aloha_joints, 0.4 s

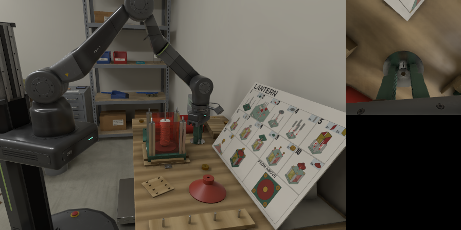R joints -26 56 76 0 48 47, 594 193 15, -1 0 -100, -35 -94 0, 19. Torso joints 479. Base. Camera 688 -660 406, -22 92 -32, 97 24 3
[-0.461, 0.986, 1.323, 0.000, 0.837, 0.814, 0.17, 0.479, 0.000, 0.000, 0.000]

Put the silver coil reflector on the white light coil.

[-0.461, 0.892, 1.320, -0.001, 0.935, 0.815, 0.08, 0.479, 0.000, 0.000, 0.000]
